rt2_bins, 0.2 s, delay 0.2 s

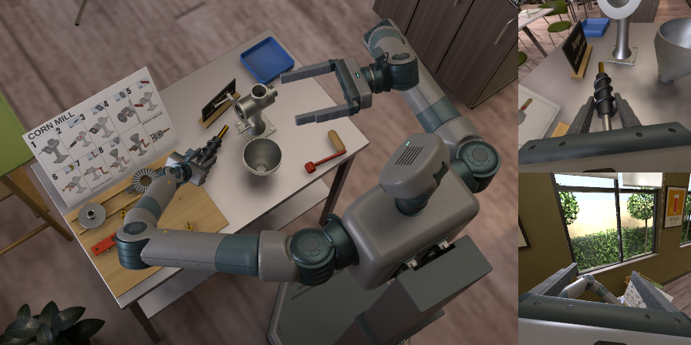R 375 131 680, 28 96 -9, 92 -29 -27, 128. L 632 246 25, 37 -65 -66, -87 -50 0, 48. Camera -208 607 1920, 34 -23 -91, -50 -87 4

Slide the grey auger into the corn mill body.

0 128 128 128 128 128 128 0 128 129 143 128 128 128 181
